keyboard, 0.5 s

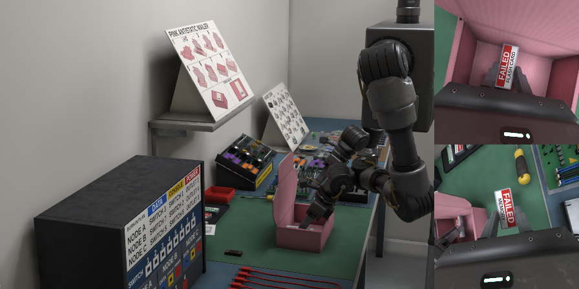R 339 712 2043, -62 78 -2, 33 28 90, 35. L 258 773 1800, -50 84 19, 35 -1 94, 34. Base. Camera 814, 0 27 96, 100 1 0

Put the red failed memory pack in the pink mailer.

R> x3 L> f13 s1 z15
